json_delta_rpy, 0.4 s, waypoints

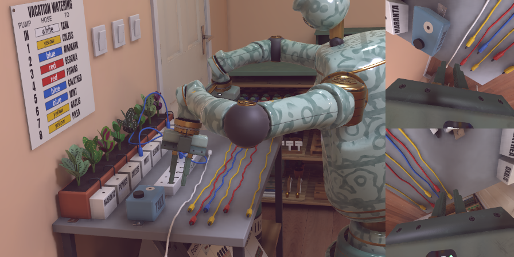R 514 -267 102, 6 -32 -95, 97 -20 12, 19. L 509 318 104, 18 25 -95, -95 -22 -24, 19. Base. Camera 106 1557 632, 26 -92 -29, -96 -26 -6

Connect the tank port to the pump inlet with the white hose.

{"right": {"position": {"x": 0.6, "y": -0.1, "z": 0.3}}, "left": {"position": {"x": 3.5, "y": 47.8, "z": -59.4}, "rotation": {"roll": -0.4, "pitch": 13.9, "yaw": -12.5}}, "base": {"forward": 0.0, "left": -0.1, "turn_left": 0.0}}
